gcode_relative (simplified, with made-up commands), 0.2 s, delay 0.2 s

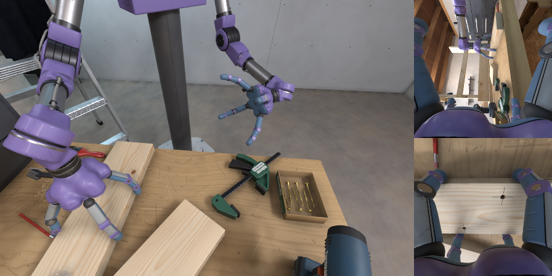R 572 -548 766, 4 1 -100, -2 100 1, 188, tips 0 -108 178, 100 -10 180, -8 99 180, -100 9 180. L 538 -23 851, -8 -100 1, -71 5 -71, 195, tips 0 134 162, 134 0 164, 0 -134 164, -135 0 164. Camera 949 -453 1281, -58 42 -70, 60 80 -1

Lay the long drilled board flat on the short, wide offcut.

T1 G91 G1 X-5.8 Y35.2 Z0.1 A-0.1 B-0.2 C-5.5 S173.0
T1 M100 (thumb) -1.0 0.7 0.6
T1 M100 (index) 0.0 3.0 -0.1
T1 M100 (middle) 2.3 1.0 0.0
T1 M100 (ring) 0.0 -1.1 0.0
T2 G91 G1 X0.0 Y0.1 Z0.0
T2 M100 (thumb) 0.0 -1.6 1.0
T2 M100 (index) -1.6 0.0 1.0
T2 M100 (middle) 0.0 1.5 1.2
T2 M100 (ring) 1.8 0.0 0.9
